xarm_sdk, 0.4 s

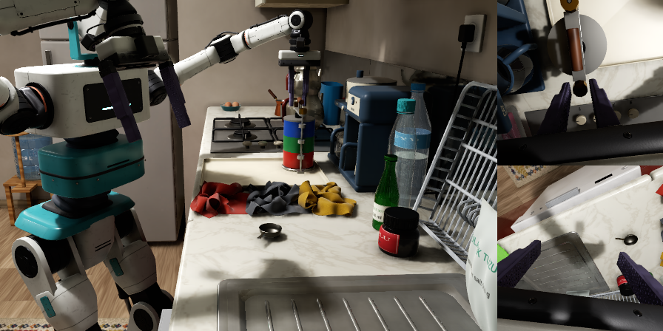R 508 -240 270, 38 0 -93, 0 100 0, 128. L 447 509 212, 0 0 -100, -83 -56 0, 31. Base. Camera 1061 -867 446, -48 83 -29, 86 50 0
right.set_servo_cartesian([508.1, -240.5, 269.8, -179.9, 22.0, -179.8])
right.set_gripper_position(850)
left.set_servo_cartesian([447.3, 508.6, 211.7, 179.9, -0.1, -56.1])
left.set_gripper_position(205)
base.move(0.0, 0.0, 0.0)

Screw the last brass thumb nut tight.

right.set_servo_cartesian([508.0, -240.5, 269.8, -179.9, 22.1, -179.8])
left.set_servo_cartesian([447.2, 508.8, 211.6, 179.9, -0.1, -56.5])
left.set_gripper_position(0)
base.move(-0.1, 0.0, 0.0)
